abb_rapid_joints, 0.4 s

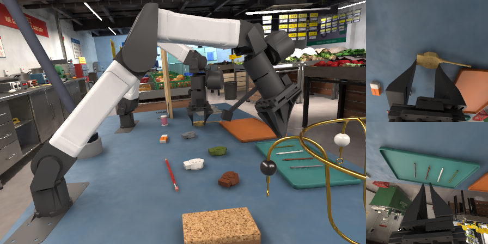R joints 20 46 53 55 103 -5, 572 -158 80, 49 -5 -87, -31 92 -23, 13. L joints 21 22 102 57 90 -65, 382 217 19, -2 1 -100, 100 7 -2, 46. Camera 360 -707 274, -4 96 -26, 100 2 -8
T_ROB_R: MoveAbsJ [20.0,45.8,52.6,54.6,102.7,-4.9], vmax, fine, tool0;
T_ROB_R: g_MoveTo 12.8;
T_ROB_L: MoveAbsJ [21.3,21.9,102.1,57.4,90.1,-64.6], vmax, fine, tool0;
T_ROB_L: g_MoveTo 46.2;

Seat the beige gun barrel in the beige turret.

T_ROB_R: MoveAbsJ [11.8,54.4,43.5,54.1,96.0,7.7], vmax, fine, tool0;
T_ROB_L: g_MoveTo 44.2;
